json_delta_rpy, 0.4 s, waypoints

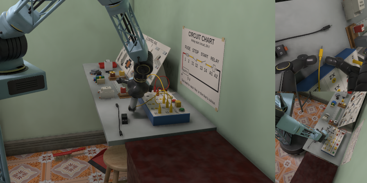R 561 -198 37, 18 47 -86, 72 53 44, 21, tips 0 -23 158, 30 125 157, 0 21 160, -30 124 157. Camera -226 -1225 565, 58 74 -34, 79 -62 0

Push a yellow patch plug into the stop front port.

{"arm": {"position": {"x": 6.4, "y": 2.6, "z": -13.4}, "rotation": {"roll": -0.1, "pitch": 0.0, "yaw": 0.0}, "thumb": {"thumb_x": 0.0, "thumb_y": -0.3, "thumb_z": 0.0}, "index": {"index_x": 0.0, "index_y": -0.1, "index_z": 0.1}, "middle": {"middle_x": 0.0, "middle_y": 0.1, "middle_z": 0.1}, "ring": {"ring_x": 0.0, "ring_y": 0.2, "ring_z": 0.0}}}
